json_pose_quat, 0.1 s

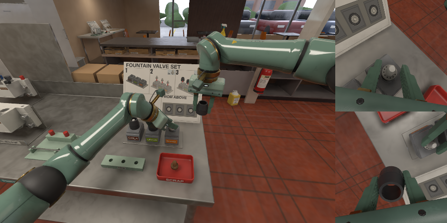R 560 -196 185, 0 -1 -100, 45 89 -1, 42. L 588 -87 97, 28 -66 -70, -91 -41 3, 34. Base. Head -7 36. Camera 154 -11 485, 80 -10 -59, -13 -99 0
{"right": {"position": [0.560, -0.196, 0.185], "rotation": [0.003, 0.229, 0.973, -0.006], "gripper": 0.042}, "left": {"position": [0.588, -0.087, 0.097], "rotation": [0.220, 0.778, -0.495, 0.319], "gripper": 0.034}, "base": [0.000, 0.000, 0.000], "head": [-0.128, 0.635]}

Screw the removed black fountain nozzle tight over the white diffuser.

{"right": {"position": [0.560, -0.195, 0.185], "rotation": [0.003, 0.230, 0.973, -0.006], "gripper": 0.032}, "left": {"position": [0.589, -0.087, 0.096], "rotation": [0.220, 0.778, -0.494, 0.319], "gripper": 0.045}}
